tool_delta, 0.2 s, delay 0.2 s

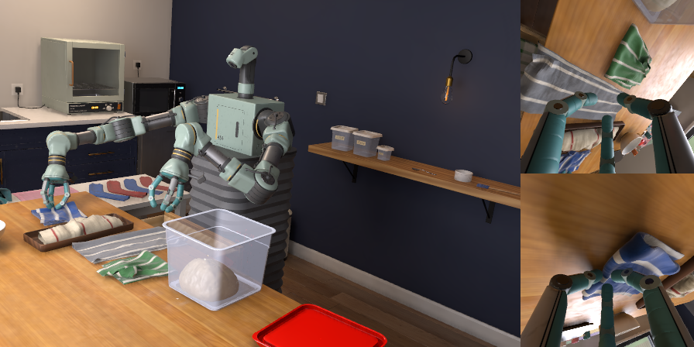R -692 658 1808, 8 88 -46, 55 -43 -72, 15, tips 0 -17 146, 13 8 145, -13 7 145. L -257 534 1550, -25 88 -40, 31 -32 -89, 35, tips 0 25 147, 22 -13 147, -22 -13 147. Base. Camera 1579, 2 25 97, 100 -9 0

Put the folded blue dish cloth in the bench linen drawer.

R500501503500500500485t500511495i487492493m514491493 L500500500500500500499t500500500i500500500m500500500 B500500500
